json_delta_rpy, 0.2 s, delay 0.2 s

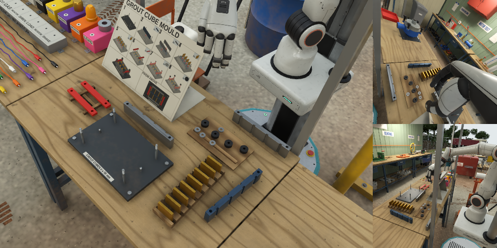R 482 -15 306, 0 -1 -100, 70 72 -1, 43, tips 21 31 177, 34 95 178, 9 95 178, -14 57 94, -30 56 85. Base. Camera 1143 575 1011, -44 -47 -77, -79 61 7

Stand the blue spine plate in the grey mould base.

{"arm": {"position": {"x": 25.0, "y": 52.7, "z": -0.1}, "rotation": {"roll": 0.1, "pitch": -0.2, "yaw": 8.0}, "grip": 0.22, "thumb": {"thumb_x": 0.0, "thumb_y": -3.0, "thumb_z": 0.1}, "middle": {"middle_x": 0.0, "middle_y": -0.2, "middle_z": 0.0}, "ring": {"ring_x": -1.0, "ring_y": -0.1, "ring_z": 0.0}}}
